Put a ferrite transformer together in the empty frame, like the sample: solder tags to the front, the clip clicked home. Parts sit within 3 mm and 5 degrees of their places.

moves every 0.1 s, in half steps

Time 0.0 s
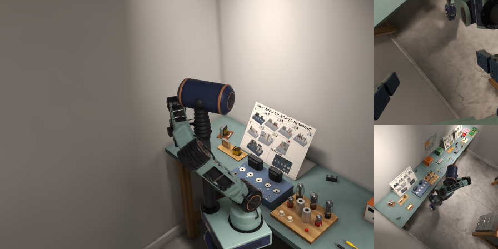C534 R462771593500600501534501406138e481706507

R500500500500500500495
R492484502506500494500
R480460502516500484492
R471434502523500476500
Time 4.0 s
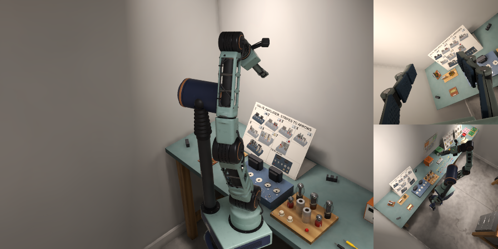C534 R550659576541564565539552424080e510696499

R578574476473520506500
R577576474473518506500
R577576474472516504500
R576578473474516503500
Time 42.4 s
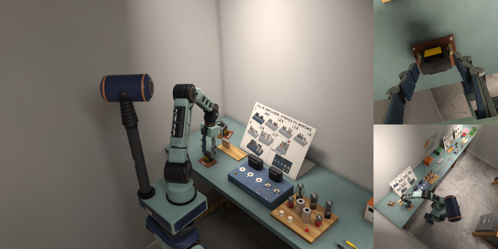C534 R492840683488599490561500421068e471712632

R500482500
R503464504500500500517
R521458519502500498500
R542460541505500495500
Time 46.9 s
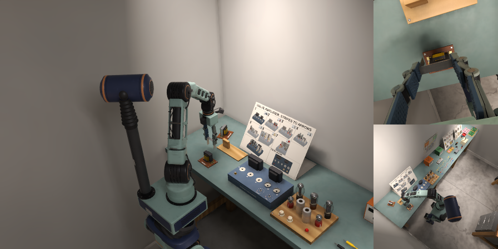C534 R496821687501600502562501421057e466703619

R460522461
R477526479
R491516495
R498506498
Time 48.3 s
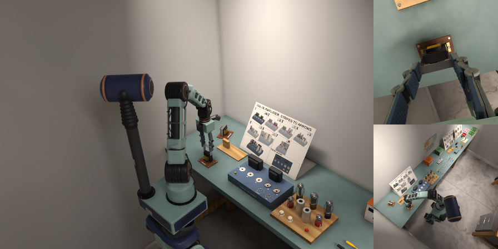C534 R491829682501600501562501421057e463703619

R500512500
R500512500
R500510500
R500510500
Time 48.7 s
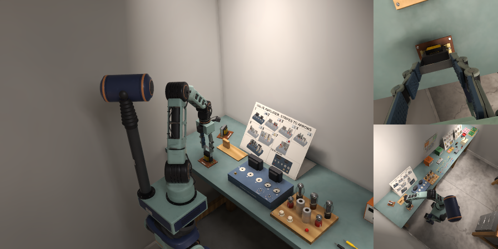C534 R491831683501600501562501421057e464703621

R500510500
R500512500
R500510500
R500510500
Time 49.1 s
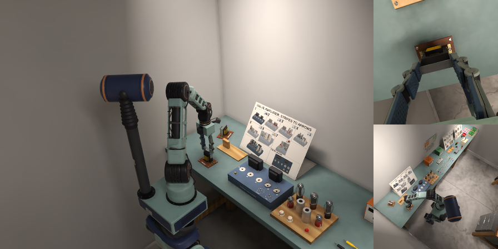C534 R491833683501600501562501421057e464704622

R500510500
R500512500
R500512500
R500510500
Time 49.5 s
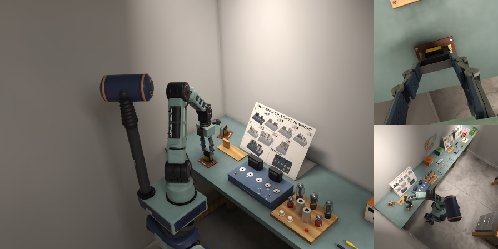C534 R491836683501600501562501421057e464705624

R502510500
R500510500
R500510500
R500510500
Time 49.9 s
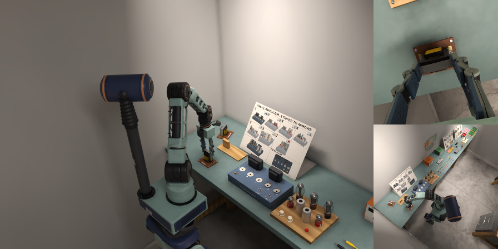C534 R491838683501600501562501421057e465706625

R500512500
R500512500
R500510500
hold
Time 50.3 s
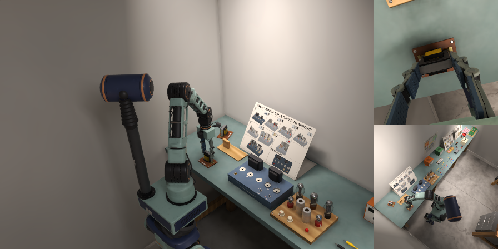C534 R491841683501600501562501421057e465707626

hold
R500502500
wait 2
R500506500
R500510500
R500516500
R500520500
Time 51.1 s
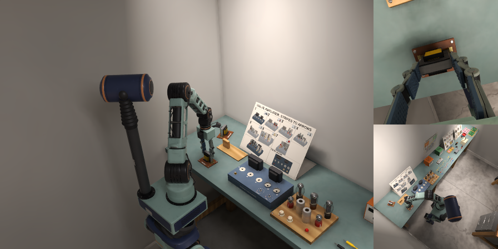C534 R491841683501600501562501421057e465707627

R500522500
R500524500
hold
hold
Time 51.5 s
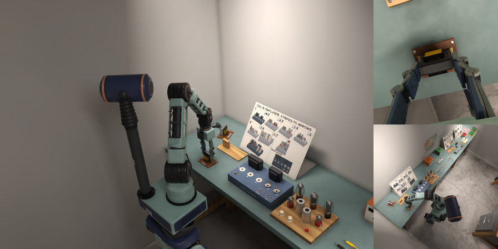C534 R491842683501600502562501421058e465708627

R500518500
hold
hold
R500510500
R500504500
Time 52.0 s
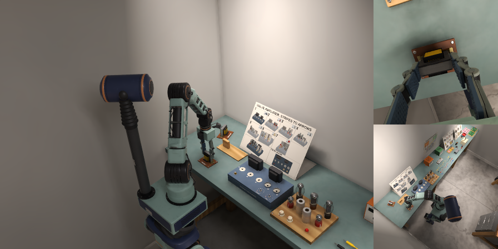C534 R491842683501600502562501421057e465708627

R500502500
R500498500
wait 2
R500498500500500500519
hold
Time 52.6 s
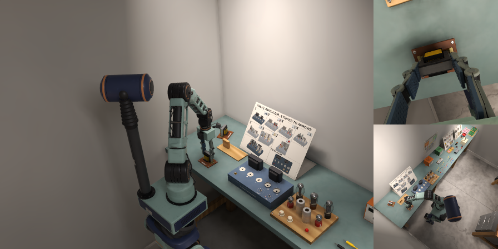C534 R491842683501600502562501421057e465708627

hold
hold
hold
hold
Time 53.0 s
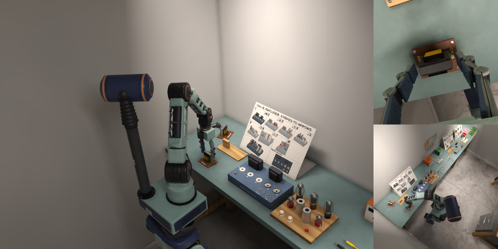C534 R491842683501600502562501421076e465707627

R500490500
R500474500
R500454500500500500514
R500438498
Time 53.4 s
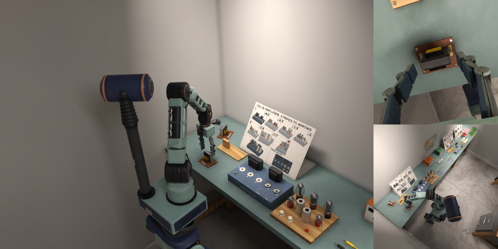C534 R491834683501600502562501421082e464705623

R500430498
R500426500
R500436500
R498450500
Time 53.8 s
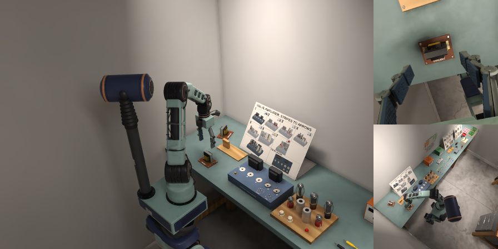C534 R491819682501600502562501421090e463700615

R498470500
R500488502
hold
hold
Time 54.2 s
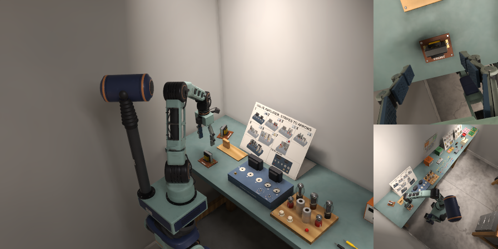C534 R491817683501600502562501421090e462699613

hold
hold
R500500500
hold
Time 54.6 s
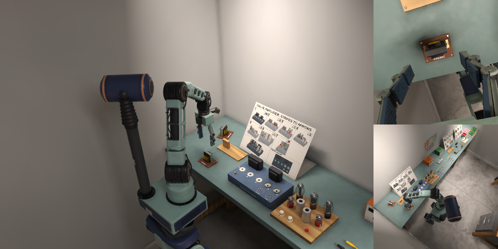C534 R491817683501600502562501421090e462699613

hold
hold
hold
hold
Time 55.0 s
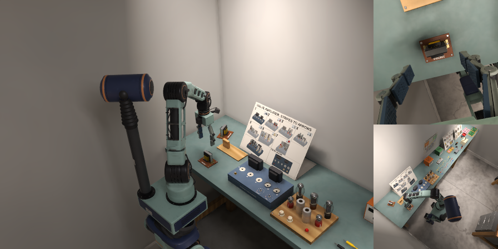C534 R491816682501600502562501421090e462699613

done
